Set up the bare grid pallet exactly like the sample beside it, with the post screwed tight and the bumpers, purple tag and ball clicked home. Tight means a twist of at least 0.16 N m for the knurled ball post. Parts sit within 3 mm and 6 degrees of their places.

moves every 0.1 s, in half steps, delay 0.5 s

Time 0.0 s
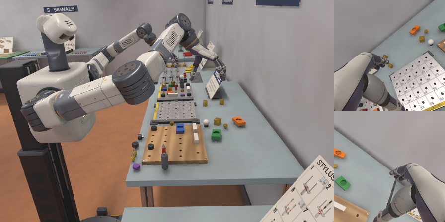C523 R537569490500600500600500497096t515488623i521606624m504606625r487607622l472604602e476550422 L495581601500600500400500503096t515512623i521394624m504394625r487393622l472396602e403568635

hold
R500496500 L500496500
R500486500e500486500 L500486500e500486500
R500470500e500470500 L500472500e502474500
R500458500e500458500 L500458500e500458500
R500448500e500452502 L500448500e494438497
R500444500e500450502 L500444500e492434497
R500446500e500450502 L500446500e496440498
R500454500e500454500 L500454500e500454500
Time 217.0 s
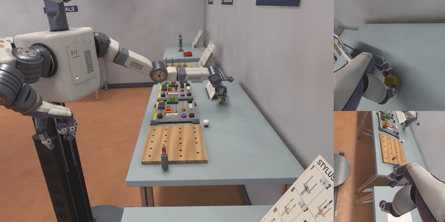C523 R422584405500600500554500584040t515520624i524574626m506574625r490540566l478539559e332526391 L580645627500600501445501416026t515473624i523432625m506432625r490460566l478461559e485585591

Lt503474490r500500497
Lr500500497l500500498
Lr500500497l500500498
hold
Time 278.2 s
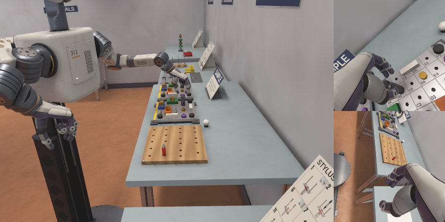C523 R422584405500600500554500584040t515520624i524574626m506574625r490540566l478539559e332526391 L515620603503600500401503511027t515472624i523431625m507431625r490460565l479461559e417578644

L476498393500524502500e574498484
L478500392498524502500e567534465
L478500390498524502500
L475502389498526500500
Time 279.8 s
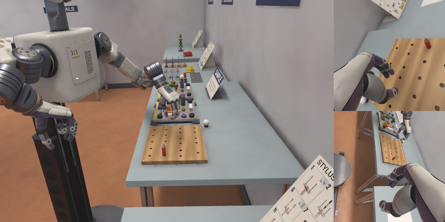C523 R422584405500600500554500584040t515520624i524574626m506574625r490540566l478539559e332526391 L497620513501600500431500572030t515475624i523431626m507431625r490460566l479461560e461604602

L486522433498516500500
L491526461
L497526484500504500500
hold
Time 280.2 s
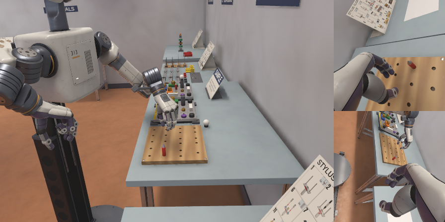C523 R422584405500600500554500584040t515520624i524574626m506574625r490540566l478539559e332526391 L493622491500600501444499583030t515475624i523431626m507431625r490460566l479461560e467608583

hold
hold
hold
L502526500
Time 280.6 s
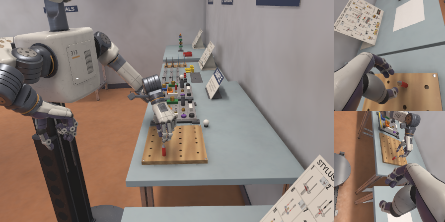C523 R422584405500600500554500584040t515520624i524574626m506574625r490540566l478539559e332526391 L490627479500600501452499588030t515475624i523431626m507431625r490460566l479461560e467609576

L502550500500498500500t500499500i500502500m500501500
L502556502t500494499i500504499m500502499r500500499l500500499
L500544500t500497500m500504500r499500500l500501500
L500524500t500496499m500502499r500500499
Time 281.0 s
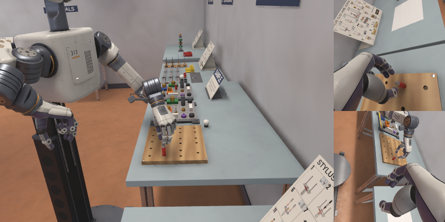C523 R422584405500600500554500584040t515520624i524574626m506574625r490540566l478539559e332526391 L490628478500600501453499588030t515475624i523431626m507431625r490460566l479461560e467609576

L500510500t500500501i500501500m500502500r500500501
Lt500497499r501500500
Lt500497501i500503501m500503501
Lt500496500i500504500m500504500l500499500
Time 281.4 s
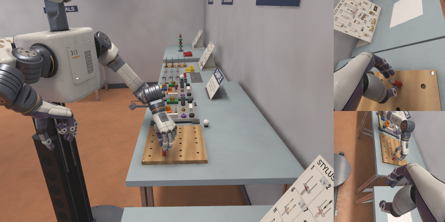C523 R422584405500600500554500584040t515520624i524574626m506574625r490540566l478539559e332526391 L491638478500600501452499588023t515471624i523434625m507433625r490460566l479461559e463611578

Lt500497500i500505500m500505500r499500500
Lt500495500i500506500m500505500
Lm500504500
Lt500501500i500501500m500505500
Lt500496498i500502499m500501499
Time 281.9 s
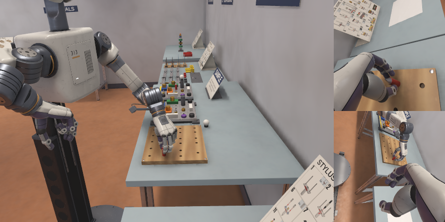C523 R422584405500600500554500584040t515520624i524574626m506574625r490540566l478539559e332526391 L491639478500600501452499588018t515469624i523436626m507436625r491460566l479462560e463612578

Lt501490497i499504499m500502499r500500498l501500498
Li499504499r500500497
Lm499503499l501500497
Li499505498m499504498r500500497
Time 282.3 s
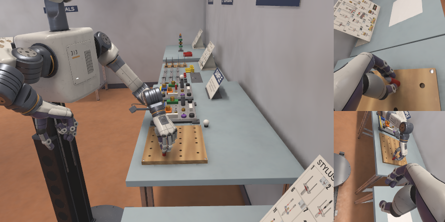C523 R422584405500600500554500584040t515520624i524574626m506574625r490540566l478539559e332526391 L491639478500600501452499588011t515466625i524441626m507441625r490460566l478461560e463612578

Lr500500497l501500498
Lr500500497l500500498
Lr500500497l500500498
L500488500t500491497i499506498l500499498
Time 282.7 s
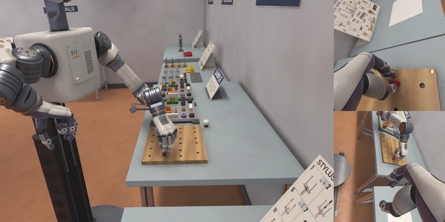C523 R422584405500600500554500584040t515520624i524574626m506574625r490540566l478539559e332526391 L491639478500600501452499588009t515465624i524441626m507441626r490460564l479461558e463612578

L500468500r500499497l500499498
L502452510498494500500l500499498
L503450530500480500500t501491497l500499498
L505458552500468500500m500504498r500499499
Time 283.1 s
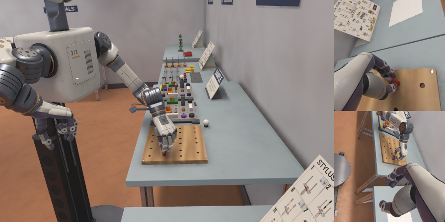C523 R422584405500600500554500584040t515520624i524574626m506574625r490540566l478539559e332526391 L491639478500600501452499588009t515465624i524441626m506442625r490460560l479460555e463612578

L508468566500462498500t501490497l500499499
L509478572500460498500t501489497i499507498r500498499
L511482573502460498500
L512484577502460500500
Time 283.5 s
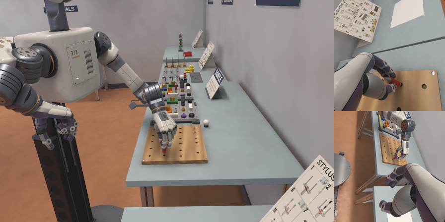C523 R422584405500600501554500584040t515520624i524574626m506574625r490540566l478539559e332526391 L491632480500600500449500586008t515465624i524441625m506442625r490459557l478459552e464611578

L511486581500458500500
L512488587500458498500
L513488593500458498500
L514488599502460498500e475486564
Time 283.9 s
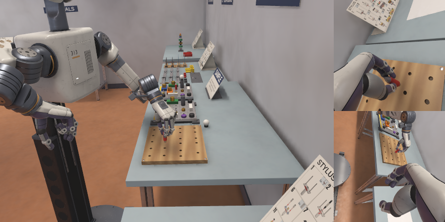C523 R422584405500600501554500584040t515520624i524574626m506574625r490540566l478539559e332526391 L492626493501600499428501570008t515465624i524442626m506442625r490458556l478458551e460612586

L515490605502460498500
L517490613500462498500
L517492617500464500500
L517492617500470500500
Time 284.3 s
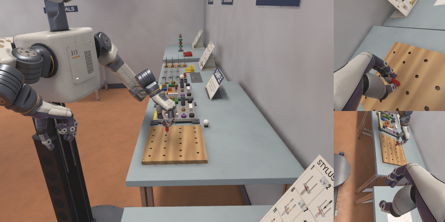C523 R422584405500600501554499584040t515520624i524574626m506574625r490540566l478539559e332526391 L495623510502600499411502546008t515464624i524442626m506442625r490457556l478458551e454612596

L517494617500474498500
L516494619500478498500
L516496619500482498500e444418596
L515496617502486498500t503489496e439408590
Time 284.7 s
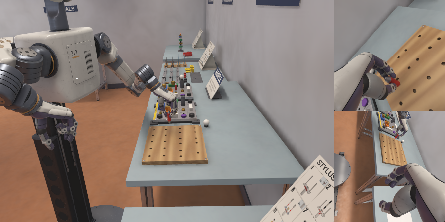C523 R422584405500600501554499584040t515520624i524574626m506574625r490540566l478539559e332526391 L498621532503600499402503520008t515464624i524442626m506442625r490457556l478458551e447607612

L517498617502490498500e431412576
L517500617e416434554
L517502617500500498500
L517506617500504498500
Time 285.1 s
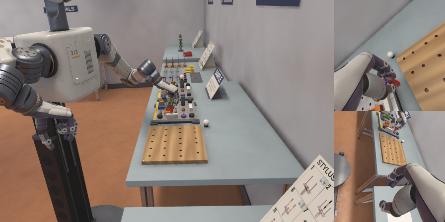C523 R422584405500600501554499584040t515520624i524574626m506574625r490540566l478539559e332526391 L501620556504600499400504502008t515464624i524442626m506442625r490457556l478458551e435593631

L518510619502508498500
L514526597502510498500
L507550560502506498500e463498499
L503560526
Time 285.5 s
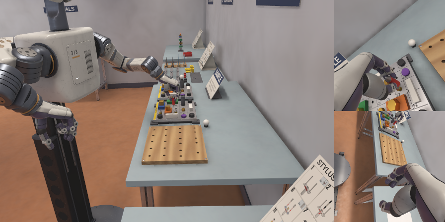C523 R422584405500600501554499584040t515520624i524574626m506574625r490540566l478539559e332526391 L504620580505600500400505497008t516464624i524442626m506442625r490457556l478458551e419580643

L501552506t501490497i498508497
L502532500
hold
hold
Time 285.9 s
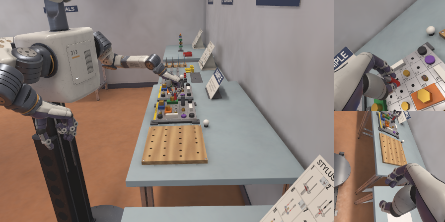C523 R422584405500600501554499584040t515520624i524574626m506574625r490540566l478539559e332526391 L506624602506600499400506502008t516464624i524442626m506442625r490457556l478458551e406577643

hold
L498502500500502498500
L496506503498502498500
L496510503
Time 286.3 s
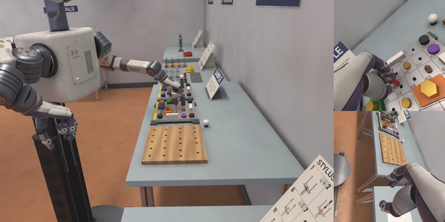C523 R422584405500600500554500584040t515520624i524574626m506574625r490540566l478539559e332526391 L507633603506600500400506502008t515465624i524442625m506442625r490457556l478458551e406580642

L498512502
L500512500
L500512500
L500512498
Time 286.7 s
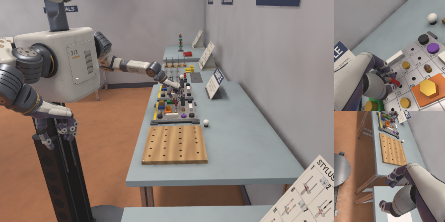C523 R422584405500600500554500584040t515520624i524574626m506574625r490540566l478539559e332526391 L506633603507600499400507503008t515465624i524442625m506442625r490457556l478458551e404580642

L500512500
L500510500
hold
hold
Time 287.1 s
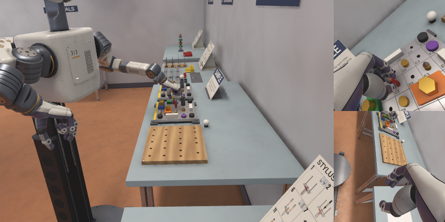C523 R422584405500600500554500584040t515520624i524574626m506574625r490540566l478539559e332526391 L506636604507600499400507503008t515465624i524442625m506442625r490457556l478458551e404581642

L500500500t502491498i499506498m500503499
Lt501497499i499502499m500501499
Lt500501500i500499500m500499500
Lt500503500i500497500m500497500
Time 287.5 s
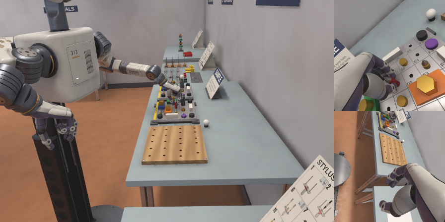C523 R422584405500600500554500584040t515520624i524574626m506574625r490540566l478539559e332526391 L506637604507600499400507503008t515465624i524442625m506442624r490457556l478458551e404581641

Lt500505500i500495500m500495500
Lt500507500i500492500m500492500r500502503l500500502
Lt500505500i500495500m500495501r500502506l501502505
Lr500502506l501503504
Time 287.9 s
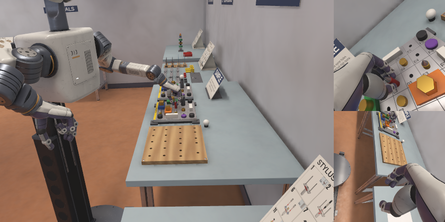C523 R422584405500600500554500584040t515520624i524574626m506574625r490540566l478539559e332526391 L506637604507600499400507503010t515466624i524441625m506441624r490457556l478458551e404581641

L500494500r500500502l501502504
L500478500r500500502l500500503
L500458498500498500500r500500502l500500503
L503440493500496500500
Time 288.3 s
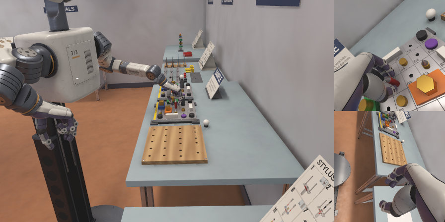C523 R422584405500600500554500584040t515520624i524574626m506574625r490540566l478539559e332526391 L506638604507600499400507503024t515472624i524434625m506434625r490459559l478459553e404581641

L509434484500490500500t500507500i500493500m500493500r500500502e524488508
L524452467498478502500t500511500i500489500m500489500r500500502l500500501
L538474450498470502500
L546488439498470502500
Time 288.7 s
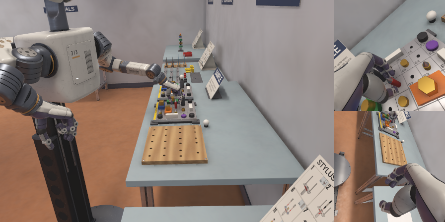C523 R422584405500600500554500584040t515520624i524574626m506574625r490540566l478539559e332526391 L506633604507600499400507503025t515473624i524434625m506434625r490460563l478461558e404580642

L547494434498472502500e617492493
L545496437499478504500
L547498436501486504500e597528462
L550502430500492502500e580564436
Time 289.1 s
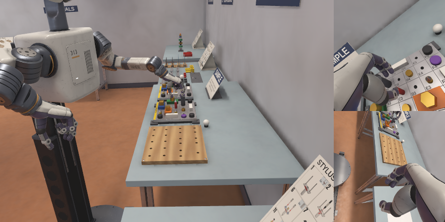C523 R422584405500600500554500584040t515520624i524574626m506574625r490540566l478539559e332526391 L510623598507600499401507489043t515482624i524424626m506424626r490460565l478461559e414580642

L556504418500504502500
L559506414500516502500
L560508416500526502500
L555512421500534502500
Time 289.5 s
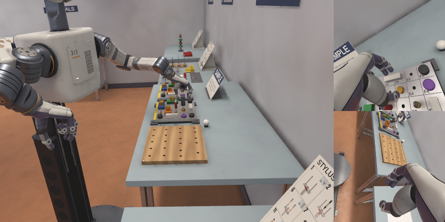C523 R422584405500600500554500584040t515520624i524574626m506574625r490540566l478539559e332526391 L520623585504600499404504473046t515484624i524423625m506423626r490460566l478461560e436582639

L547512432500538502500
L539514444500538500500
L534514453500536500500
L530518456500536500500
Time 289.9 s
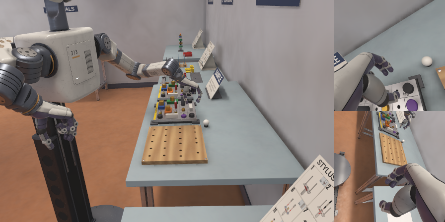C523 R422584405500600500554500584040t515520624i524574626m506574625r490540566l478539559e332526391 L532624568502600500402502482046t515484624i524423625m506423626r490460566l478461560e451593624

L526520465500534500500
L519524472498528500500
L511528484498518500500
L505528493
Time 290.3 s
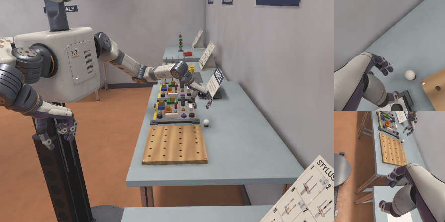C523 R422584405500600500554500584040t515520624i524574626m506574625r490540566l478539559e332526391 L541627556501600500400501508046t515484624i524423625m506423626r490460566l478461560e459595617

L500518498
L500508500500500500500
L500500500
L500500500
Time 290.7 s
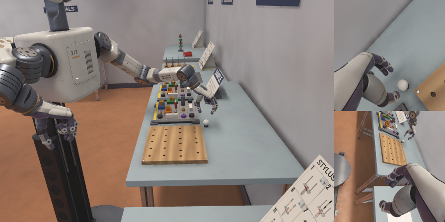C523 R422584405500600500554500584040t515520624i524574626m506574625r490540566l478539559e332526391 L545632550500600500404500527046t515484624i524423625m506423626r490460566l478461560e462595614

hold
L498514502
L498538502
L496552503t501496500i500502500m500502500
L498550502t501486498i499507499m500507498r500500499l501500498
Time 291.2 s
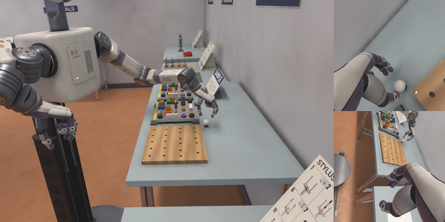C523 R422584405500600500554500584040t515520624i524574626m506574625r490540566l478539559e332526391 L545634550500600500404500528046t515484624i524423625m506423626r490460566l478461560e461596613

L500532502t500495500i500503500m500503500r499500500l501500500
L500516500t501486497i499508498m500507498r500500498l500500499
L500504500t500505501i500499500m500499501r500500501l500500501
hold
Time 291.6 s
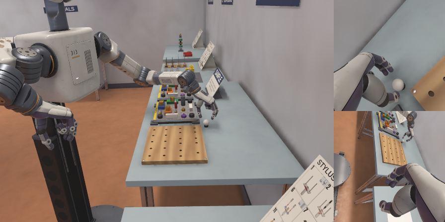C523 R422584405500600500554500584040t515520624i524574626m506574625r490540566l478539559e332526391 L545640550500600500404500528045t515483624i524423626m506423626r490460566l478461560e460598613

Lt499506501m500509501
Lt500490499i500504500m500505499r500500499l500500499
Lt500495500i500504500m500504499r500500501l501500500
Lt500500501i500510500m500501500r500500501
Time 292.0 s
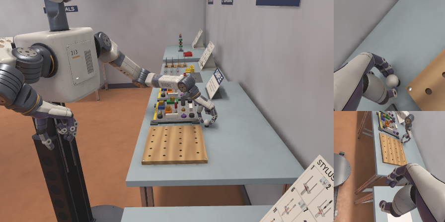C523 R422584405500600500554500584040t515520624i524574626m506574625r490540566l478539559e332526391 L545644550500600500404500528028t516472623i523430624m506430624r490460565l479461559e459599612

Lt500495499i500502500m500508498r500500499l500500499
Lt501483495i499504498m500510497r500500497l500500497
Lt502481494
Lt501481494i499505498m500509497r500500497l501500497
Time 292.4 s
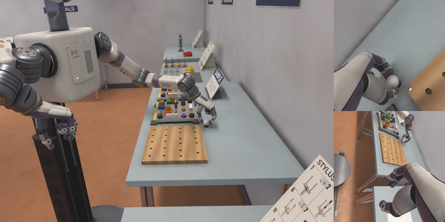C523 R422584405500600500554500584040t515520624i524574626m506574625r490540566l478539559e332526391 L545645550500600500404500528027t515473624i523430625m506432625r490460565l479461559e459599612

Li499507498m500510496r500500497
Lt500482494i499509498m500512495r500500497l501499498
Lr500500497l500500498
hold
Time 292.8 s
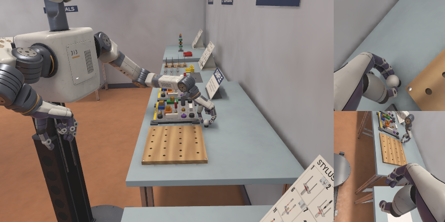C523 R422584405500600500554500584040t515520624i524574626m506574625r490540566l478539559e332526391 L545644550500600500404500528024t516472624i523432624m506435625r490460564l479461557e459599612

Lm499512496r500499497l500500498
L500496500
L500480500
L498460502r499499499l500499499
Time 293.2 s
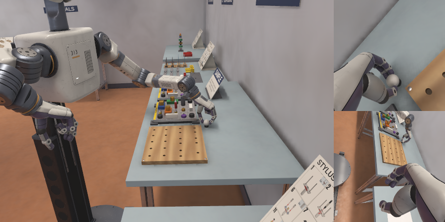C523 R422584405500600500554500584040t515520624i524574626m506574625r490540566l478539559e332526391 L545644550500600500404500528024t516472624i523432624m506435625r490460560l479460554e459599612

L496440511500492500500
L490430524500482500500
L485432539500472500500t499481494r500499499l500499499
L477444553500468500500t499480494m500512495
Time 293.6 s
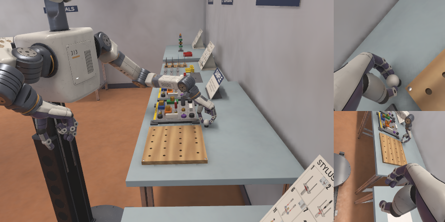C523 R422584405500600500554500584040t515520624i524574626m506574625r490540566l478539559e332526391 L545643550500600500404500528023t516472624i523432624m506435625r491459557l479460552e459599612

L473452566500464500500t500477492i499510498m500514494r500498499
L469456577500464500500t501474490i499511497m500515493e475468549
L467460585500468502500t501472490i499512497m500516493
L464466592500476502500
